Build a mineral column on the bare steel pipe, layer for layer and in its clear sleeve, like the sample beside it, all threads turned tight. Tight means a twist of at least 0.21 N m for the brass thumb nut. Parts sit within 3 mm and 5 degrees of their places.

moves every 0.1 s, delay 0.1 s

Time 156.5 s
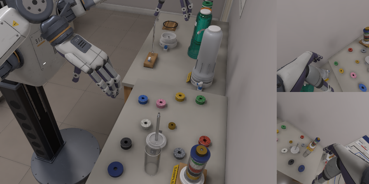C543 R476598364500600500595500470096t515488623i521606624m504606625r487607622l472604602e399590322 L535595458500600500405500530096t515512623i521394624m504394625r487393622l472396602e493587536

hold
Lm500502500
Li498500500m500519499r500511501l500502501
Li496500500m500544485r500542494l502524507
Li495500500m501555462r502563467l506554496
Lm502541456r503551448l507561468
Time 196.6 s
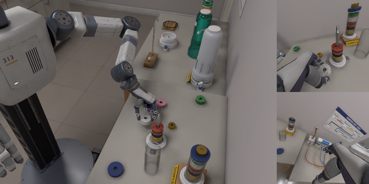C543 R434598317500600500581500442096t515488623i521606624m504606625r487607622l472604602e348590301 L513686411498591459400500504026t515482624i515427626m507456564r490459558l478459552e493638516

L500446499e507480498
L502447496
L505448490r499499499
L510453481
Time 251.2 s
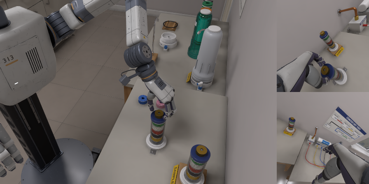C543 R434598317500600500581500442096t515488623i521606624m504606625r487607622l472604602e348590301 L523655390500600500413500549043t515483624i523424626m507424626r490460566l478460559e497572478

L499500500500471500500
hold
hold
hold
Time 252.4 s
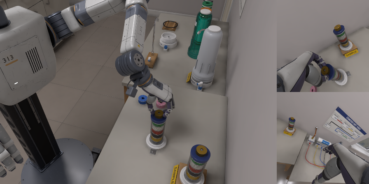C543 R434598317500600500581500442096t515488623i521606624m504606625r487607622l472604602e348590301 L523655390500600500401500514027t515476624i523433626m507434626r490460566l478460559e501579473

L500500500500536501500t501488497i499506498m499506497r500500499l501500499e501509533
L499500500499539500500t502476492i499511496m499511494r500500497l501500497
L499500500499541500500t502469489i498515495m499515493
L500500500500540500500r500500497e500512525
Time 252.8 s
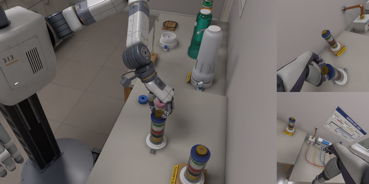C543 R434598317500600500581500442096t515488623i521606624m504606625r487607622l472604602e348590301 L523655390500600501413499550025t516474624i523435625m506435626r490460565l479461559e501582484

L500499500500540500500i498516495m500516493r500500497l500500498
L500499500500539500500t500478493i499512496m500512495l500500498
L500500500499540500500t500476492i498513496m500513495r500500497l500499498e506529512
L500500501499540500500t501477492i498511496r500500497l501499498
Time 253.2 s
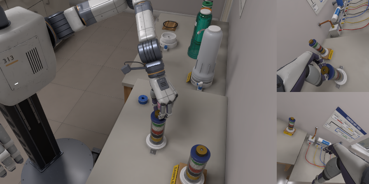C543 R434598317500600500581500442096t515488623i521606624m504606625r487607622l472604602e348590301 L523655390500600501458499591023t516473624i524436625m506435625r490460561l479460555e502588492

L500500501500541500500t501479493i498510497m500511496l500499498
L500500500500541499500t501476492i498512496m500513495r500499498l500499498
L500500500500541499500t501473491i498514496m500515494l500499498
L500499500500541500500t500479494i499511497m500512496r500499498e507515476
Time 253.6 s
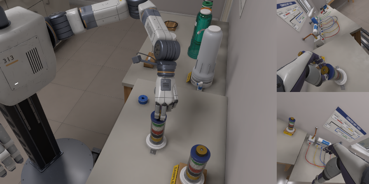C543 R434598317500600500581500442096t515488623i521606624m504606625r487607622l472604602e348590301 L523655390500600500510500599023t516473624i524435625m506435625r490460558l479459552e505599492

L500499500500541500500t501476492i498513496m499513494r499499499
L499500500500541500500t500480494i498511497m499512495
L499500500500541500500r499498499e504507461
L500499500500541500500
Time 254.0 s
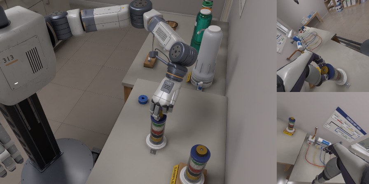C543 R434598317500600500581500442096t515488623i521606624m504606625r487607622l472604602e348590301 L523655390500600500561500580023t515473624i524435625m506435625r490459557l478458551e507605481

L500500500500541499500
L500500500500541499500e498500455
L500500500501541500500t501476492i498513496m500513495
L500499500501540500500t501473490i498514495m500515494e492494456
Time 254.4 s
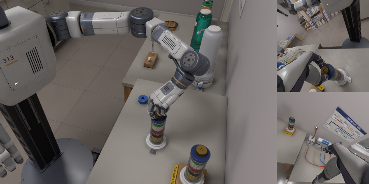C543 R434598317500600500581500442096t515488623i521606624m504606625r487607622l472604602e348590301 L523655390500600499594500535023t515473624i523435626m506435625r490457556l478458551e507607465

L500500500500540500500t502470489i498515495m500516493
L500499500500541499500
L499500500500541499500e488487466
L499500500501541499500e484473467
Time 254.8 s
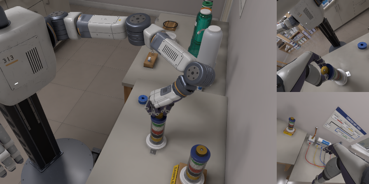C543 R434598317500600500581500442096t515488623i521606624m504606625r487607622l472604602e348590301 L523655390499600499598500482023t515473624i524436625m507435626r490457556l478458551e504606449

L500499500501541499500e482468470
L500499500501539499500e485476477
L500499501500527500500
hold
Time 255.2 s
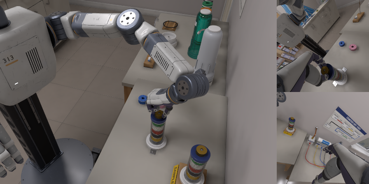C543 R434598317500600500581500442096t515488623i521606624m504606625r487607622l472604602e348590301 L523655390500600500574500433023t515473624i524436625m507436625r490457556l478458551e498596437

hold
Lt501476492i498511496m499512495
Lt500479493i498510497m499511496
hold
hold
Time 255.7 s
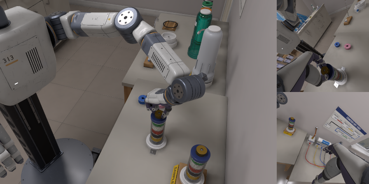C543 R434598317500600500581500442096t515488623i521606624m504606625r487607622l472604602e348590301 L523655390500600500567500426023t515474624i523436625m506435626r490457556l478458551e498595437

L500498500
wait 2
Lt501481495i499509497m500510496
L499498501500499499500t500493498i500503499m500504498
L499498501500498499500t500501500i500499500m500499500
L500498501500496500500t500503500i500497500m500497500
L500499500500492500500t500504500i499495500m500495500e499498499
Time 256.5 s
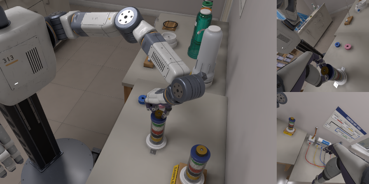C543 R434598317500600500581500442096t515488623i521606624m504606625r487607622l472604602e348590301 L523655390500600500568500427026t514476624i524435625m507434626r490457556l478458551e498595437

L500500500500485500500t500509500i500489500m500488500r500501502l500500502
L500500499500470500500t501507500i500491500m500491500r500502506l500501504e507508513
L500501500500456500500t501503500r500501504l501503504
L501501501500446500500i500499500m500500499l501502505
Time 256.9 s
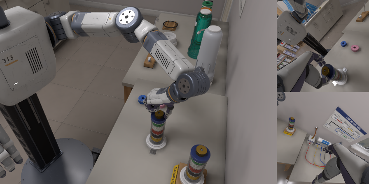C543 R434598316500600500581500442096t515488623i521606624m504606625r487607622l472604602e348590301 L523655390500600500586500450044t515483624i524425625m507424626r490459560l478459554e498596439

L501500502499445500500r501502504l500500503
L500500501499444500500l500500503e516506557
L499500500499445500500e513509562
L499499500499444500500r500500502
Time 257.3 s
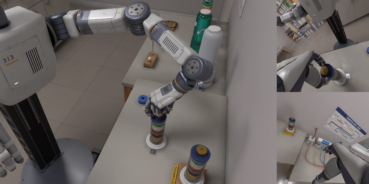C543 R434598317500600500581500442096t515488623i521606624m504606625r487607622l472604602e348590301 L523655390501600501599499512043t515482624i524424625m507424625r490461564l478460558e505598456

L500499500499444500500l500500501
L500499500499444500500
L499500500499444500500r499499501e493486549
L499499500499447500500e489477540
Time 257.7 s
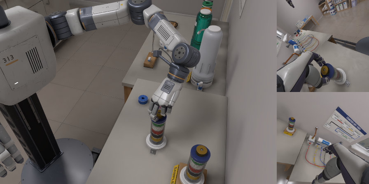C543 R434598317500600500581500442096t515488623i521606624m504606625r487607622l472604602e348590301 L523655390500600501556499583043t515482624i524424625m507424625r490461565l478461559e506598479

L499499500499450499500
L500500500499455499500l501500500e486464514
L499500499499460500500
L499500499499463500500
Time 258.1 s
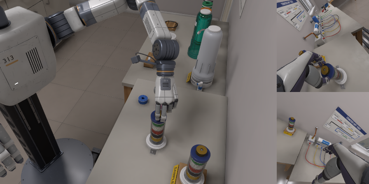C543 R434598317500600500581500442096t515488623i521606624m504606625r487607622l472604602e348590301 L523655390500600501493499600043t515482624i524424625m507424625r490460566l479461559e502587490

L499500499500465500500
L499499500500467500500e482458476
L500499500500468500500e488474481
L500500500500467500500e498493489
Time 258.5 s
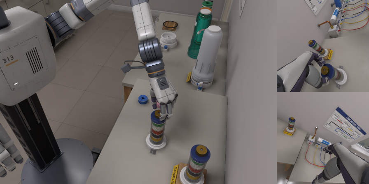C543 R434598317500600500581500442096t515488623i521606624m504606625r487607622l472604602e348590301 L523655390500600500450500586043t515482624i524424625m507424625r490460566l479461559e495570484

L501501500500460500500e507510490
L501500500500452500500e514522487
L501500499499447500500e518530478
L501499499500446500500e514524469
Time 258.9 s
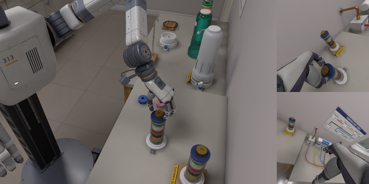C543 R434598317500600500581500442096t515488623i521606624m504606625r487607622l472604602e348590301 L523655391500600500411500546043t515482624i524424625m507424625r490460566l479461559e497572480

L500500499500462500500
hold
hold
hold
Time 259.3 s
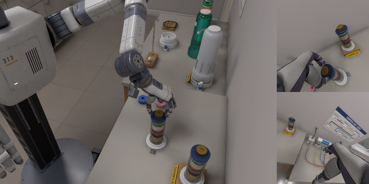C543 R434598316500600500581500442096t515488623i521606624m504606625r487607622l472604602e348590301 L523655390500600500400500506043t515482624i524424625m507424625r490460566l479461559e500578471

L500500501500500500500
hold
hold
Lt500495500i500505500m500504500
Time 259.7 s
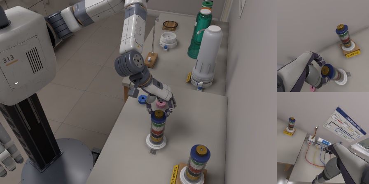C543 R434598317500600500581500442096t515488623i521606624m504606625r487607622l472604602e348590301 L523655390500600500400500506043t515482624i524424625m507424625r490460566l479461559e500578470

L500500500500501500500
L500500500500502500500t500495500i500505500m500504500
L500500500500503500500t500496500i500505500m500504500
L500500500500505500500t500496500i500505500m500504500
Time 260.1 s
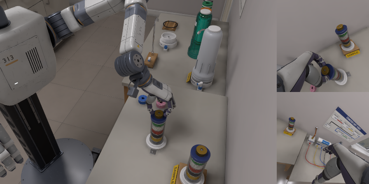C543 R434598317500600500581500442096t515488623i521606624m504606625r487607622l472604602e348590301 L523655390500600500400500507033t515477624i524430626m507428625r490460566l479461559e500578471

L500500500500508500500t500496500i500505500m500504500
L500500500500518500500t500496500i500506500m500504500
L500500500500529500500t500501500i500501500m500504500
L500500501500537500500t499499499i500502499m499500500e505519537
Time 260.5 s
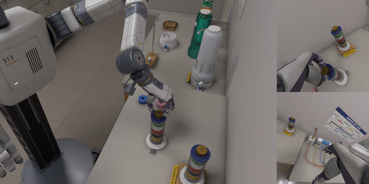C543 R434598317500600500581500442096t515488623i521606624m504606625r487607622l472604602e348590301 L523655390500600500403500525026t516475625i524434626m507433625r490460566l479461559e500579474

L500501501500539500500t500487497i499507498m500504499r500500499l500500499
L500501500500540500500t502476493i498514496m500509496r500500497l500500497
L500500500500540500500t503470489i497518494m500514494
L499500500500541500500i498518494r500500497
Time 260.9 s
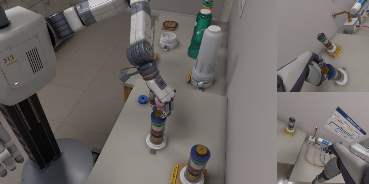C543 R434598317500600500581500442096t515488623i521606624m504606625r487607622l472604602e348590301 L523655390500600500424500565023t515472624i524434626m506435625r490460565l479460558e502585487

L499500500500541500500t502479493i498515495m499509496r500500497l501499498
L499501500499540500500t502478493i498516495m499510496l501499498
L499501500500539500500t502473490i497518494m499512495r500500497l501499498
L498501500500540500500t501472489i498520493r500499497l500500498
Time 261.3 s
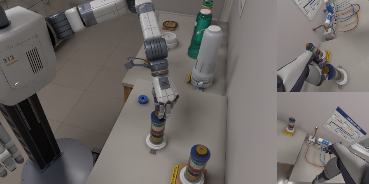C543 R434598317500600500581500442096t515488623i521606624m504606625r487607622l472604602e348590301 L523655390500600500475500597021t518471624i523433626m505436624r490460561l479460555e503592494

L498501500500541500500t499472489l500500498e507520489
L497501500500542501500r500499497l500500498
L497502500501542501500t495475490l500499498
L496504501501533500500t499477490i497514495r500499498
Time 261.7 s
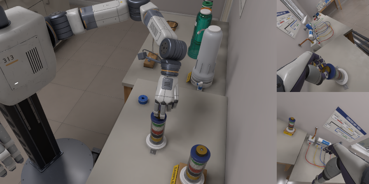C543 R434598317500600500581500442096t515488623i521606624m504606625r487607622l472604602e348590301 L524654390500600499528501596014t519466623i525437625m504437624r490459558l478459552e505600490

L497504501501523500500
L498504501501517500500
L497504501501515500500t501476490r500498499
L497504501501514500500e501501489
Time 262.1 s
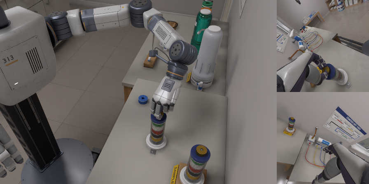C543 R434598317500600500581500442096t515488623i521606624m504606625r487607622l472604602e348590301 L524654390500600499555501583014t518466623i525438625m504437624r490458556l478458551e507604483

L497504502501515500500
L498504502502524500500
L497504502502533500500
L497504502502531500500
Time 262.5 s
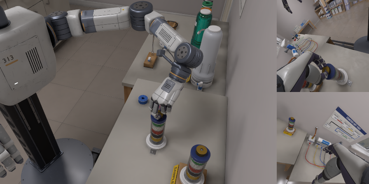C543 R434598317500600500581500442096t515488623i521606624m504606625r487607622l472604602e348590301 L523654390500600499575501566014t518466623i525438625m504437624r490457556l478458551e507605478

L497504502501522500500e500501477
L497504503501517500500
L498504503502515500500
L498504503502515500500
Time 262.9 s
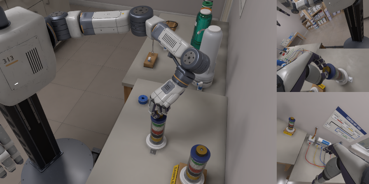C543 R434598317500600500581500442096t515488623i521606624m504606625r487607622l472604602e348590301 L523654389500600498591500543014t520466623i524438625m504438624r490457556l478458551e507606468

L498504504502515500500
L498504504501515500500
L498504504502515500500e498498484
L498504505502515500500e498496484
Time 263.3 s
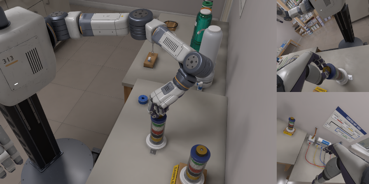C543 R434598316500600500581500442096t515488623i521606624m504606625r487607622l472604602e348590301 L523654389500600498597500526013t523466623i524438625m504439624r490457556l478458551e507606462

L500500501500500500500
hold
hold
hold
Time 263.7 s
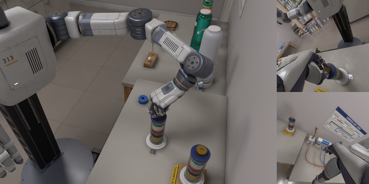C543 R434598317500600500581500442096t515488623i521606624m504606625r487607622l472604602e348590301 L523654389500600498597501524013t522466623i524438625m504439624r490457556l478458551e507605460

hold
Lt497477491
L499501503t496481493i498511497m501506497r500501501
L499502504500499500500t494496498i499501499m501497499r500502504l501502502
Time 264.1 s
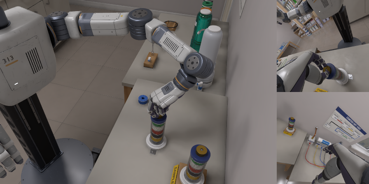C543 R434598317500600500581500442096t515488623i521606624m504606625r487607622l472604602e348590301 L523654389500600498597500524013t522466623i524438625m504439624r490457556l478458551e507605460

L498504505500498500500t493511501i500490501m502488501r500502508l501502506
L497505505501497500500t493516501i501487500m502485501r500502508
L497505505501493500500t493520502i500485501m502484502
L500505503501486500500t495520502i499492500m501493501l500500502
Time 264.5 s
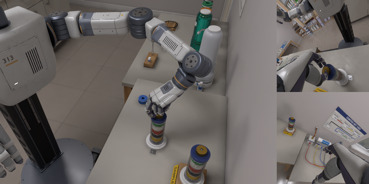C543 R434598317500600500581500442096t515488623i521606624m504606625r487607622l472604602e348590301 L522654390500600498596500527028t516470622i525428625m506427625r490460564l479461557e507605463

L503505501501473501500t497519501i499498500m500499500r500500502l500500502
L502501500500461501500t500503500i499501500m500501500
L500499501499453501500t502496500i500502500
L498497501499451500500e496490547
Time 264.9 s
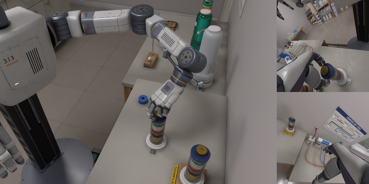C543 R435598316500600500581500442096t515488623i521606624m504606625r487607622l472604602e348590301 L523656390500600499577500563049t513487624i524423625m506424625r490460566l479461559e508606473

L499499500499451501500t501496500
L500499499499454501500
L500500499499469501500
hold
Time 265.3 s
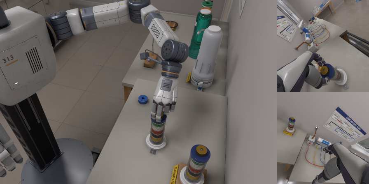C543 R434598317500600500581500442096t515488623i521606624m504606625r487607622l472604602e348590301 L523655390500600498525501597043t515483624i524424625m506424625r490460566l479461559e506602489

L500500500
hold
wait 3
L500501500
hold
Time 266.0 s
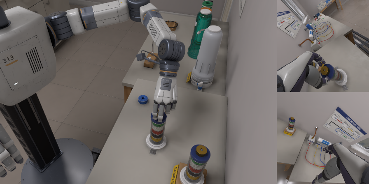C543 R434598317500600500581500442096t515488623i521606624m504606625r487607622l472604602e348590301 L523655390500600498520502598043t515482624i524424625m506424625r490460566l479461559e505601491

hold
hold
Lt500496500i500504500m500505500
L500500500500501500500
L500500500500502500500t500496500i500504500m500505500
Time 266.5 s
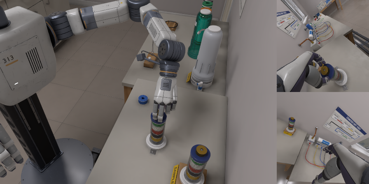C543 R434598317500600500581500442096t515488623i521606624m504606625r487607622l472604602e348590301 L523655390500600498520502598039t515481624i524426625m506426625r490460566l479461559e505601491

L500500499500503500500t500496500i500504500m500505500
L500500500500505500500i500504500m500505500
L500500500500509500500t500496500i500504500m500505500e501500495
L500501500500518500500t500496500i500504500m500505500
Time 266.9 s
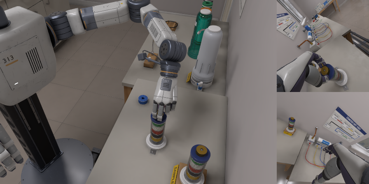C543 R434598317500600500581500442096t515488623i521606624m504606625r487607622l472604602e348590301 L523655390500600498525502597030t515476624i524431625m506432625r490460566l479461559e505602491

L500501500501528499500t500496500i500504500m500500499
L500501500501535499500t500501500i500504500m500499499
L500500500500538499500t500496499i500502500m500504499e505506466
L500500500500539500500t500483496i499507498m500510498r500500497l500500499
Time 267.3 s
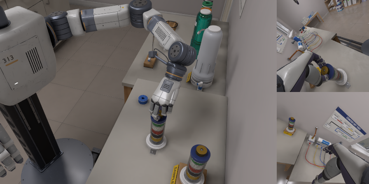C543 R434598317500600500581500442096t515488623i521606624m504606625r487607622l472604602e348590301 L523655390501600498560501580027t516475625i524434626m506433625r490460566l479461559e507605484

L500500501500540500500t502472490i498513495m499514495l500500497
L500500501501540499500t502470489i498516495m499515494r500500497
L499500501501540499500t499471489i498515495m500514494r500500497e497500457
L499500501501540499500t496473490r500500497l501499498
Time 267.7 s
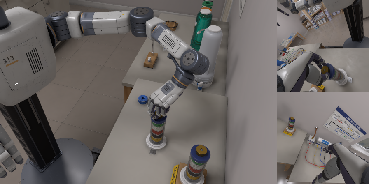C543 R434598317500600500581500442096t515488623i521606624m504606625r487607622l472604602e348590301 L523655390500600498592500538021t521471624i524435625m504436625r490460563l479460556e508607469

L499500501500538499500t493473490r500500497l501499498
L500500501500530500500r500500497l501499498
L500500501501521500500t488474490i498515495l500500498
L500500501501516500500t487474490r500499497l500500498
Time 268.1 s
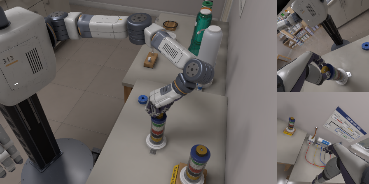C543 R434598316500600500581500442096t515488623i521606624m504606625r487607622l472604602e348590301 L523655390500600498600500494019t526470623i524435625m505438625r491460560l479459554e506607454

L500500501500496500500t484475490l500500498
L500500501499491500500
Lt483474489r499499499l500499499
hold
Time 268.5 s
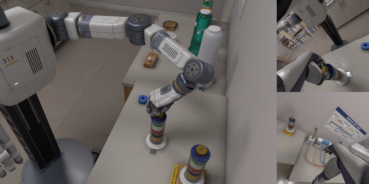C543 R434598317500600500581500442096t515488623i521606624m504606625r487607622l472604602e348590301 L523655390500600497600500496019t524470624i524435625m505437625r491459557l479459552e506608454

Lt483474489i498514495r499499499l500499499
L500500500500502500500
L500500500500506500500
L500500500500509500500
